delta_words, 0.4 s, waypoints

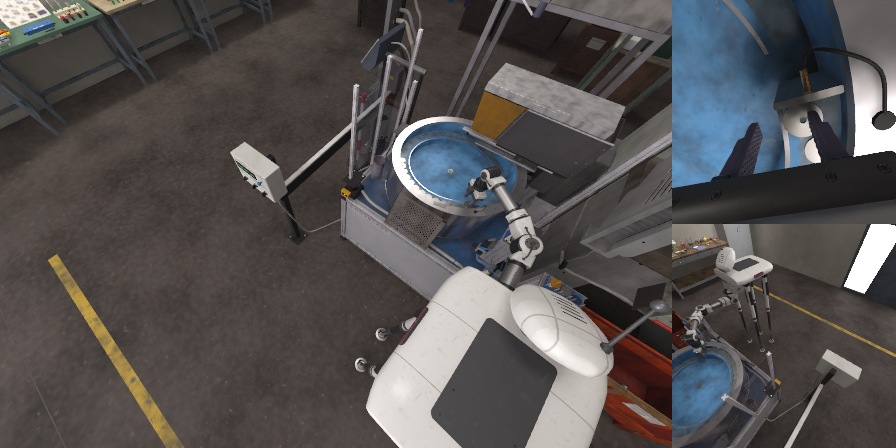R 715 1130 748, 1 100 2, 4 2 -100, 55. Base. Camera 1235, -1 88 47, 100 1 0

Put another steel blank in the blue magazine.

R right 1 up 3 near 21 tipaway 0 B500500500
